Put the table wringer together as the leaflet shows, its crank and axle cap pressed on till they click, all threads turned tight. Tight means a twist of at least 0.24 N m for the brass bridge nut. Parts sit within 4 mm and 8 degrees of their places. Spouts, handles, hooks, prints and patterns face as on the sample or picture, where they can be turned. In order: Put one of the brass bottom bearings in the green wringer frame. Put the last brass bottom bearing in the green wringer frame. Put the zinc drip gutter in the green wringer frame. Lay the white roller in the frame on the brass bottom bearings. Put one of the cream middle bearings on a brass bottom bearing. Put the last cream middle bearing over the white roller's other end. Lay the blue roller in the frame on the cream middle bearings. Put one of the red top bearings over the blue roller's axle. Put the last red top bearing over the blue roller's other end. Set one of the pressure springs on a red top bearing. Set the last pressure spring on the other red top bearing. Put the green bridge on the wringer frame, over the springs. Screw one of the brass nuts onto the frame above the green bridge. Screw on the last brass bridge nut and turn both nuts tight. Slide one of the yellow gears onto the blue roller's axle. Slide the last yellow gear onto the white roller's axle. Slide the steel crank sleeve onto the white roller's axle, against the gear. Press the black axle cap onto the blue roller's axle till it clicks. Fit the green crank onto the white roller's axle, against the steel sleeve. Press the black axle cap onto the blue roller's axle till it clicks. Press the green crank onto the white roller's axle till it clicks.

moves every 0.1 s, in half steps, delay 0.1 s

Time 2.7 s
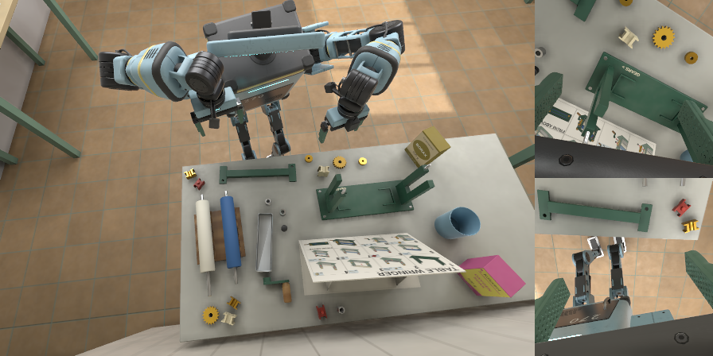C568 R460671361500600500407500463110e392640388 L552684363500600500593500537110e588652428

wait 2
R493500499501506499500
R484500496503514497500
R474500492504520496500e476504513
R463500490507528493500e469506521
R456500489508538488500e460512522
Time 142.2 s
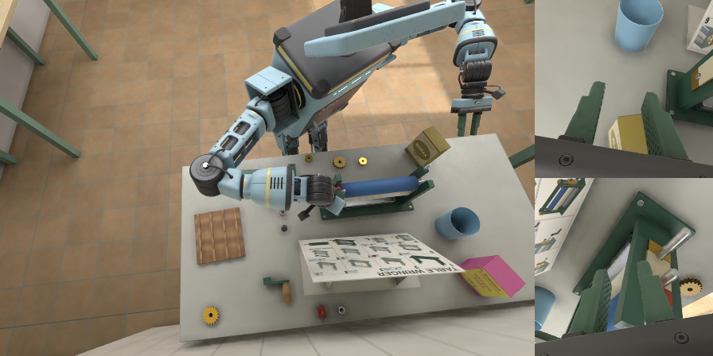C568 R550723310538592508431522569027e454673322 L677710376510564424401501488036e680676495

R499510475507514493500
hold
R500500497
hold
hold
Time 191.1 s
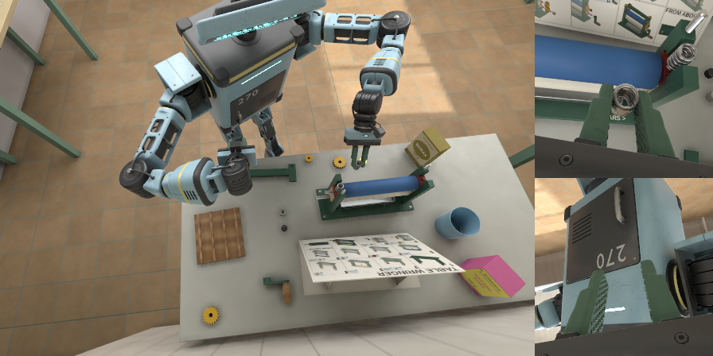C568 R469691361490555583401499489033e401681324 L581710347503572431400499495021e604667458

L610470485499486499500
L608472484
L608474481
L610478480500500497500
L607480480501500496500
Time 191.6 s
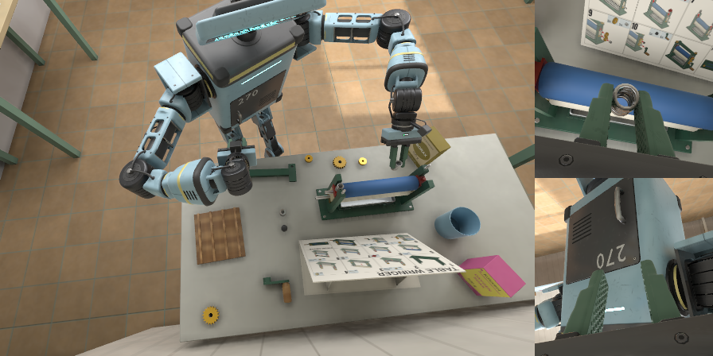C568 R470691361490555583401499489033e401681324 L611703342507572431401499489021e604667457

L608486481
L604492483501498499500
L592502487
L558514491500500497500
L524526498501500496500
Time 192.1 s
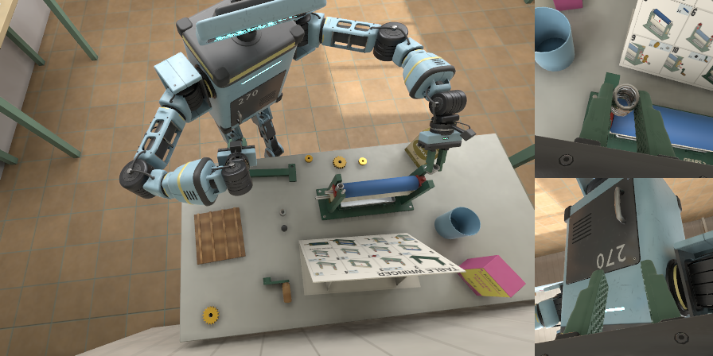C568 R470691361490555583401499489033e401681324 L635702338508573432401500489021e601671446

L507526501
L501520501
hold
L500504500
hold
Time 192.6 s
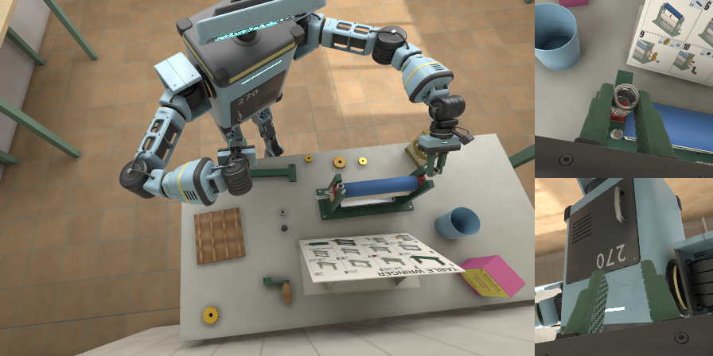C568 R469691361490555583401499489033e401681324 L636707338509573433401502489021e601673446

hold
L500510500
L499520501499500501500
L499530501
L500532500
L500532500
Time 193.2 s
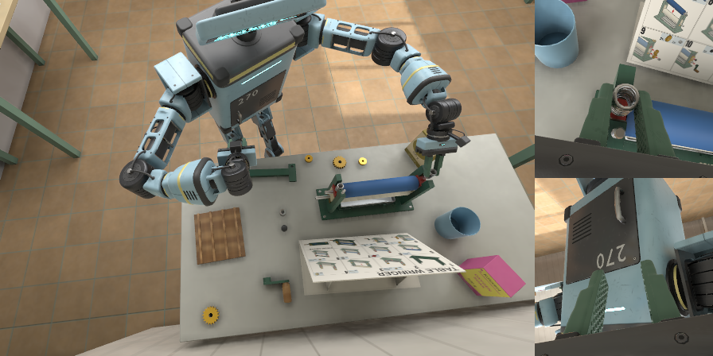C568 R470691361490555583401499489033e401681324 L636712338509573432401501489021e602676447

L500526500
L500520500
L500518500
L500516500
L500512500
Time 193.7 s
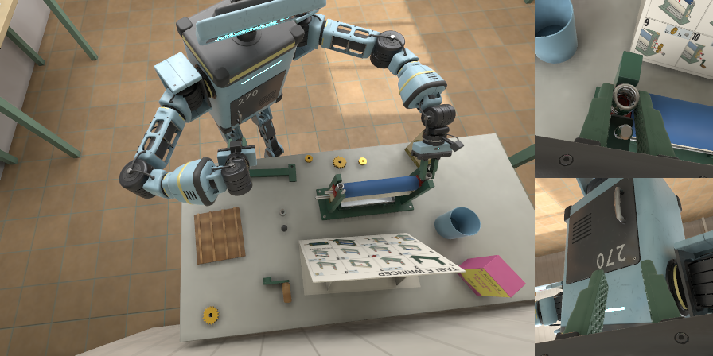C568 R469691361490555583401499489033e401681324 L636718338509573432401501489021e602679447

L499508499
hold
hold
L500502500500500500511
hold
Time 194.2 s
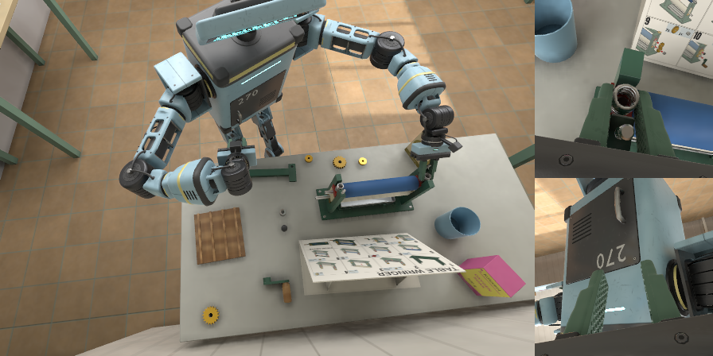C568 R469691361490555583401499489033e401681324 L635719338509573432401501489030e602679447

hold
hold
L500484500
L500458500
L496430502502496507500
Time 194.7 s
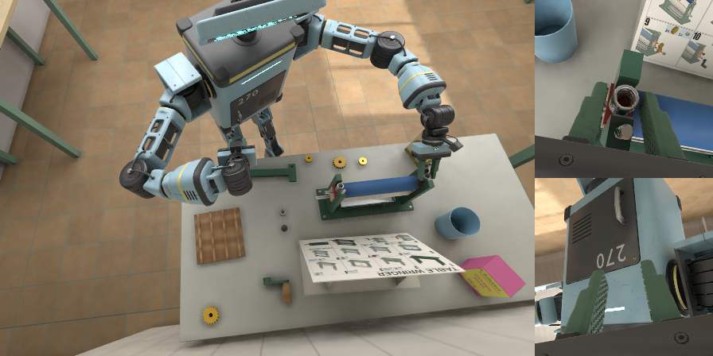C568 R470691361490555583401499489033e401681324 L636715338509573432401501488032e602678447

L489408503508490518500
L463418507511484524500e488444489
L424454511512482528500e498456511
L397490519514482529521e505470527
L389508522512482528500
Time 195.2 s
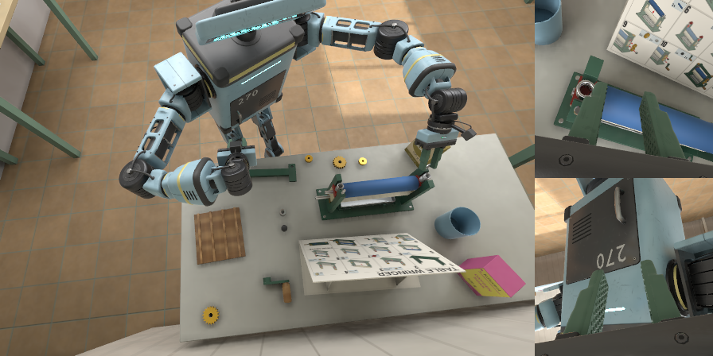C568 R469691361490555583401499489033e401681324 L621700341501580440405481474041e601666448

L390514520514482526500
L387522520514482526500
L389524519515482525500
L389524519516482526500
L387526520516480526500
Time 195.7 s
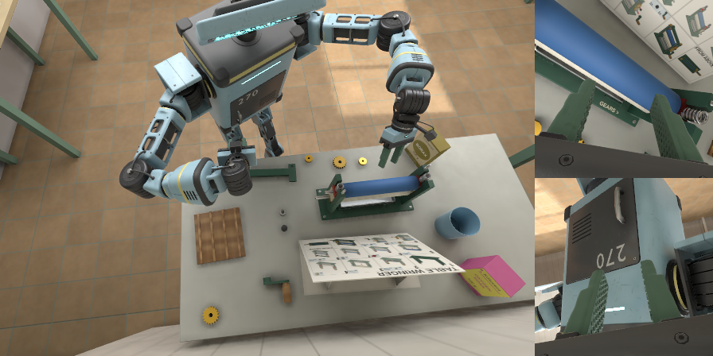C568 R469691361490555583401499489033e401681324 L590705346491586450418465455053e601663451

L390528520516480524500e491486486
L392528519516480524500
L389528519519480523500
L392532519520480522500
L393532517519480521500
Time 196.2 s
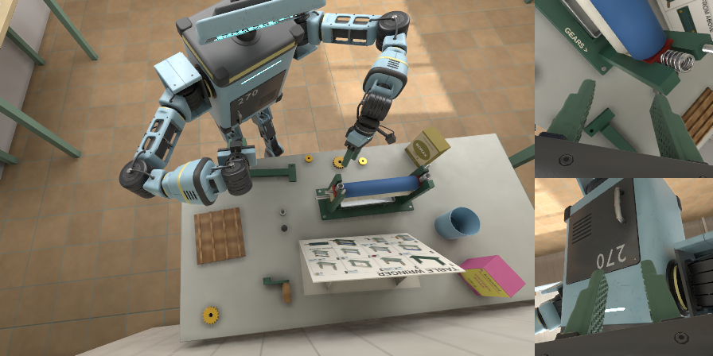C568 R469691361490555583401499489033e401681324 L561713352481590461437459434053e598660445

L394536519519478521500
L394538519520478519500
L394542519520478519500e473500453
L397544519520478519500e470500453
L400548518522478518500
